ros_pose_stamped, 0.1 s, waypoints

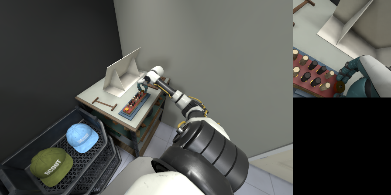R 495 -483 67, -1 -1 -100, 99 16 -1, 25, tips 13 27 124, 24 66 125, 7 67 125, -9 41 58, -22 40 52. Base. Head -46 45. Camera 62 -73 603, 48 -50 -72, -72 -70 1
pose: {position: {x: 0.4947, y: -0.4826, z: 0.0669}, orientation: {x: 0.647, y: 0.763, z: -0.006, w: 0.001}}
gripper: {position: 0.0250}
thumb: {thumb_x: 0.0134, thumb_y: 0.0266, thumb_z: 0.1243}
index: {index_x: 0.0243, index_y: 0.0658, index_z: 0.1252}
middle: {middle_x: 0.0072, middle_y: 0.0674, middle_z: 0.1255}
ring: {ring_x: -0.0095, ring_y: 0.0412, ring_z: 0.0578}
little: {little_x: -0.0218, little_y: 0.0398, little_z: 0.0525}
base: {forward: 0.0000, left: 0.0000, turn_left: 0.000}
head: {pan: -0.800, tilt: 0.779}

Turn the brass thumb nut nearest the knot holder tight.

pose: {position: {x: 0.4963, y: -0.4828, z: 0.0676}, orientation: {x: 0.408, y: 0.913, z: -0.002, w: 0.001}}
gripper: {position: 0.0254}
thumb: {thumb_x: 0.0144, thumb_y: 0.0264, thumb_z: 0.1243}
index: {index_x: 0.0243, index_y: 0.0668, index_z: 0.1252}
middle: {middle_x: 0.0064, middle_y: 0.0674, middle_z: 0.1255}
ring: {ring_x: -0.0095, ring_y: 0.0402, ring_z: 0.0641}
little: {little_x: -0.0209, little_y: 0.0388, little_z: 0.0578}
base: {forward: 0.0000, left: -0.0001, turn_left: 0.000}
head: {pan: -0.783, tilt: 0.781}
